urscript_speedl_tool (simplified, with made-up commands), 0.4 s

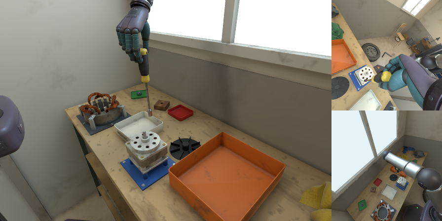R -84 148 561, -1 100 1, -39 1 -92, 25, tips 17 17 126, 22 59 123, 5 56 125, -10 40 66, -21 39 60. Base. Camera 1360, -3 51 86, 100 5 0

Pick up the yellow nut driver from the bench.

speedl(in_tool([0.002, 0.006, 0.075, 0.04, -0.05, 0.00]), a=5)
rq_move(228)
set_thumb([0.000, 0.000, 0.000])
set_index([0.000, 0.000, 0.000])
set_middle([0.000, 0.000, 0.000])
set_ring([0.000, 0.000, 0.000])
set_little([0.000, 0.000, 0.000])
set_base([0.000, 0.000, 0.000])
